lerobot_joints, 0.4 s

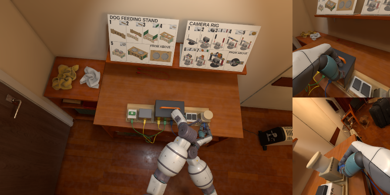R joints 72 7 -19 80 -51 -85 151, 972 -305 813, 91 -30 -28, -35 -93 -13, 0, tips 13 45 152, 25 67 156, 9 56 79. L joints 112 1 -58 54 27 -74 89, 1059 -124 926, 27 -39 -88, -83 -56 0, 6, tips 22 -39 153, 23 -78 155, 9 -54 93. Torso joints 291. Base. Camera 728 194 2181, 37 -8 -93, -19 -98 1
{"right_j1.pos": 71.9, "right_j2.pos": 6.6, "right_j3.pos": -19.5, "right_j4.pos": 79.8, "right_j5.pos": -50.5, "right_j6.pos": -84.7, "right_j7.pos": 150.6, "right_grip.pos": 0, "right_thumb_x.pos": 13.0, "right_thumb_y.pos": 45.1, "right_thumb_z.pos": 152.4, "right_index_x.pos": 25.1, "right_index_y.pos": 67.3, "right_index_z.pos": 155.8, "right_middle_x.pos": 9.0, "right_middle_y.pos": 56.0, "right_middle_z.pos": 79.2, "left_j1.pos": 112.2, "left_j2.pos": 1.4, "left_j3.pos": -58.4, "left_j4.pos": 54.0, "left_j5.pos": 27.1, "left_j6.pos": -73.7, "left_j7.pos": 88.6, "left_grip.pos": 5, "left_thumb_x.pos": 21.5, "left_thumb_y.pos": -39.2, "left_thumb_z.pos": 153.2, "left_index_x.pos": 23.5, "left_index_y.pos": -77.7, "left_index_z.pos": 155.2, "left_middle_x.pos": 8.8, "left_middle_y.pos": -54.4, "left_middle_z.pos": 92.7, "t1.pos": 291.4, "forward.pos": 0.0, "left.pos": 0.0, "turn_left.pos": 0.0}

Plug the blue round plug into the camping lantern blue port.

{"right_j1.pos": 74.7, "right_j2.pos": 4.6, "right_j3.pos": -19.1, "right_j4.pos": 74.0, "right_j5.pos": -52.6, "right_j6.pos": -86.3, "right_j7.pos": 153.4, "right_grip.pos": 0, "right_thumb_x.pos": 25.2, "right_thumb_y.pos": 78.3, "right_thumb_z.pos": 139.2, "right_index_x.pos": 31.9, "right_index_y.pos": 30.1, "right_index_z.pos": 137.4, "right_middle_x.pos": 9.0, "right_middle_y.pos": 56.0, "right_middle_z.pos": 78.2, "left_j1.pos": 111.9, "left_j2.pos": 1.0, "left_j3.pos": -58.7, "left_j4.pos": 52.9, "left_j5.pos": 27.0, "left_j6.pos": -73.0, "left_j7.pos": 88.5, "left_grip.pos": 11, "left_thumb_x.pos": 17.7, "left_thumb_y.pos": -31.8, "left_thumb_z.pos": 153.5, "left_index_x.pos": 23.5, "left_index_y.pos": -77.6, "left_index_z.pos": 155.3, "left_middle_x.pos": 8.8, "left_middle_y.pos": -54.4, "left_middle_z.pos": 92.4, "t1.pos": 291.2, "forward.pos": -0.1, "left.pos": 0.0, "turn_left.pos": 0.0}
